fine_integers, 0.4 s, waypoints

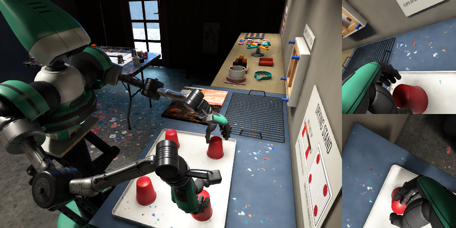R 663 -209 965, 30 78 -55, 0 -58 -81, 25, tips 15 27 124, 21 67 125, 4 67 125, -12 68 122, -28 69 109. L 656 114 911, -3 0 -100, -82 -57 2, 66, tips 15 -6 125, 21 -87 125, 4 -87 125, -12 -86 122, -28 -89 109. Base. Camera 723 -619 1480, -29 80 -52, 95 31 -5
66296,-20852,96519,-21707,1687,-3310,2545,1493,2661,12440,2087,6708,12520,363,6704,12506,-1238,6761,12181,-2755,6920,10935,65568,11446,91060,27721,-14469,-355,6628,1526,-590,12471,2129,-8737,12543,385,-8699,12537,-1231,-8635,12160,-2817,-8950,10917,0,0,0

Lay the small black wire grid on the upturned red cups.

66277,-20844,96488,-21709,1687,-3307,2534,1510,2682,12471,2084,6715,12518,410,6652,12495,-1241,6768,12185,-2743,6945,10929,65557,11972,96193,27656,-14448,-316,6454,1526,-711,12467,2130,-8511,12541,385,-8490,12533,-1232,-8520,12147,-2766,-8800,10929,9,-5,-1
